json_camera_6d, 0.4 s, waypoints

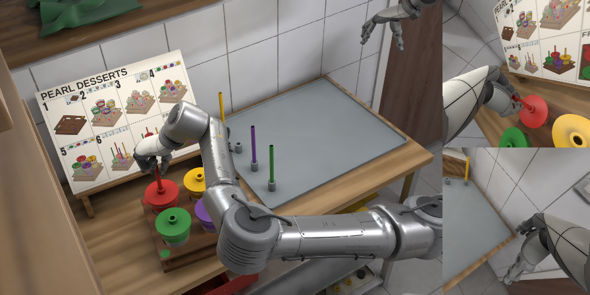R 523 -335 1571, 8 73 68, -80 -36 48, 104, tips 9 -10 133, 25 112 135, 6 113 135, -11 113 131. L -171 62 1279, 5 72 69, 98 10 -17, 0, tips 17 -39 134, 17 -62 135, 7 -49 68, -11 -46 60. Base. Camera 1112, -8 -73 -68
{"right": {"position": [0.523, -0.335, 1.571], "rotation": [-0.596, 0.582, -0.554, -0.799, -0.359, 0.483], "gripper": 0.104, "thumb": [0.009, -0.010, 0.133], "index": [0.025, 0.112, 0.135], "middle": [0.006, 0.113, 0.135], "ring": [-0.011, 0.113, 0.131]}, "left": {"position": [-0.171, 0.062, 1.279], "rotation": [0.196, -0.688, 0.699, 0.980, 0.104, -0.173], "gripper": 0.000, "thumb": [0.017, -0.039, 0.134], "index": [0.017, -0.062, 0.135], "middle": [0.007, -0.049, 0.068], "ring": [-0.011, -0.046, 0.060]}, "base": [0.000, 0.000, 0.000]}

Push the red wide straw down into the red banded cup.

{"right": {"position": [0.523, -0.335, 1.571], "rotation": [-0.596, 0.581, -0.554, -0.799, -0.359, 0.483], "gripper": 0.104, "thumb": [0.009, -0.010, 0.133], "index": [0.025, 0.112, 0.135], "middle": [0.007, 0.113, 0.135], "ring": [-0.011, 0.113, 0.131]}, "left": {"position": [-0.171, 0.063, 1.282], "rotation": [0.197, -0.675, 0.711, 0.979, 0.099, -0.177], "gripper": 0.000, "thumb": [0.015, -0.047, 0.132], "index": [0.018, -0.054, 0.132], "middle": [0.007, -0.049, 0.068], "ring": [-0.011, -0.046, 0.061]}, "base": [0.000, 0.000, 0.001]}
